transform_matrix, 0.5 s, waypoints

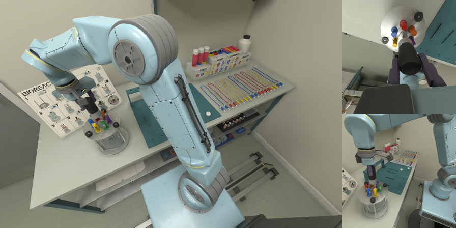R 479 296 323, 0 -1 -100, 55 -84 1, 39. Base. Camera 8 151 711, 56 -28 -78, -45 -90 0
matrix: 0.837 0.548 0.004 0.479 0.548 -0.836 -0.012 0.296 -0.003 0.012 -1.000 0.323; gripper: 0.039
base: 0.000 0.000 0.000

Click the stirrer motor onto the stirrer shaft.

matrix: 0.837 0.547 0.005 0.480 0.547 -0.837 -0.011 0.299 -0.001 0.012 -1.000 0.322; gripper: 0.029
